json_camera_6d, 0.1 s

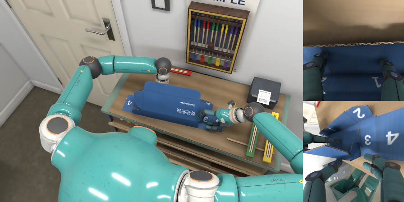R 231 86 1036, -58 19 79, 72 59 38, 50, tips 0 -36 146, 12 33 146, -12 30 146. L 44 21 1159, -2 71 70, 91 30 -27, 126, tips 0 75 146, 12 -70 148, -12 -74 147. Base. Camera 1855, -9 -55 -83
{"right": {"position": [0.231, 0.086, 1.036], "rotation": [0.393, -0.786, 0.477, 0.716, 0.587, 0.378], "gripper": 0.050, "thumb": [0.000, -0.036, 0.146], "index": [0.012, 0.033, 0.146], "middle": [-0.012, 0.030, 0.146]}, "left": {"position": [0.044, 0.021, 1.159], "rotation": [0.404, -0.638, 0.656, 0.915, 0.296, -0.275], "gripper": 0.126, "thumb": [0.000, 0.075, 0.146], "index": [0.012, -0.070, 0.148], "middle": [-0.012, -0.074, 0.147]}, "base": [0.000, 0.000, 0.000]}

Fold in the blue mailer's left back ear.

{"right": {"position": [0.265, 0.055, 1.066], "rotation": [0.403, -0.784, 0.473, 0.714, 0.592, 0.374], "gripper": 0.049, "thumb": [0.000, -0.035, 0.145], "index": [0.012, 0.032, 0.146], "middle": [-0.012, 0.032, 0.147]}, "left": {"position": [0.042, 0.029, 1.167], "rotation": [0.415, -0.626, 0.661, 0.909, 0.313, -0.274], "gripper": 0.114, "thumb": [0.000, 0.067, 0.149], "index": [0.012, -0.058, 0.151], "middle": [-0.012, -0.074, 0.147]}, "base": [0.000, 0.000, 0.000]}
